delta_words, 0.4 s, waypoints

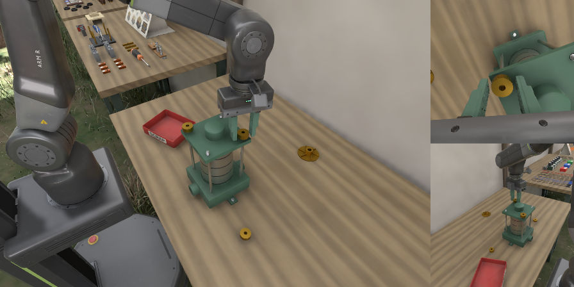R 51 389 436, 0 100 0, -96 0 -26, 36. Camera 604, -3 70 72, 100 4 0

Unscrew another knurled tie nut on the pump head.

R right 0 cw 56
